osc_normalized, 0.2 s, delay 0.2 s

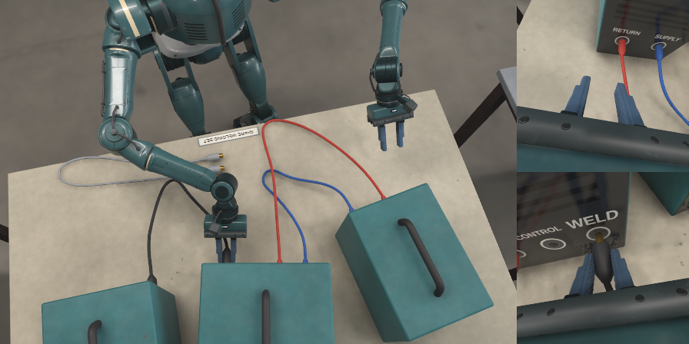R 685 -245 80, 66 -33 -68, -44 -90 1, 24. L 620 293 170, 66 -13 -74, -20 -98 -1, 36. Base. Camera 938 -249 1323, -33 14 -93, 44 90 -2

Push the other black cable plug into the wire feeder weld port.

[0.005, -0.002, 0.004, 0.000, 0.000, 0.000, 0.99, 0.000, 0.000, 0.000, 0.000, 0.000, 0.000, 0.34, 0.000, 0.000, 0.000]
